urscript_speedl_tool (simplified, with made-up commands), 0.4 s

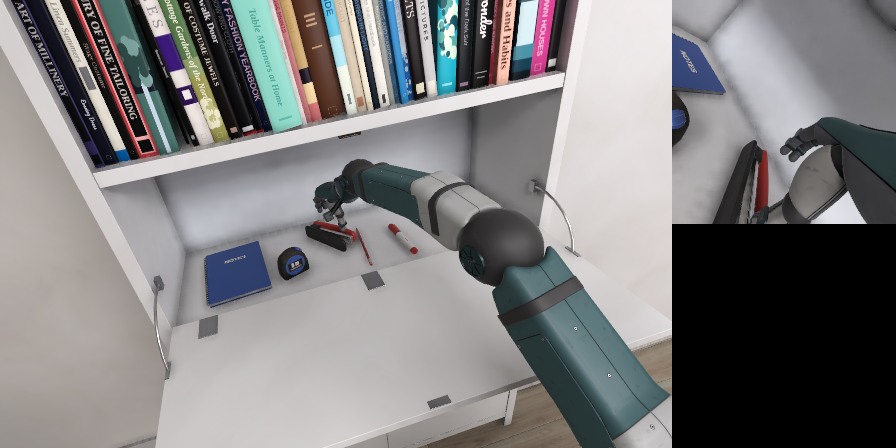R -79 508 850, -3 95 30, -57 -26 78, 76, tips 15 1 124, 21 92 126, 4 92 125. Camera 578, -7 53 85, 99 13 0

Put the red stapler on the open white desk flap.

speedl(in_tool([-0.004, 0.015, 0.007, -0.01, 0.41, 0.58]), a=5)
rq_move(53)
set_thumb([0.000, 0.000, 0.000])
set_index([0.000, 0.000, 0.000])
set_middle([0.000, 0.000, 0.000])
